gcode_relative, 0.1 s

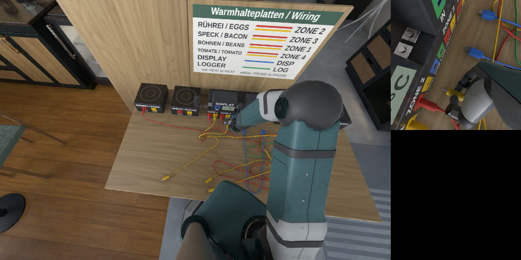R 430 370 826, 2 74 -67, 36 -63 -69, 1, tips 18 35 106, 18 58 107, 6 45 62. Base. Head 42 62. Camera -12 216 1579, 35 31 -88, 67 -75 0

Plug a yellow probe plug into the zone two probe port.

G91 G1 X0.0 Y0.0 Z0.0 A0.0 B0.0 C0.0 S0.0
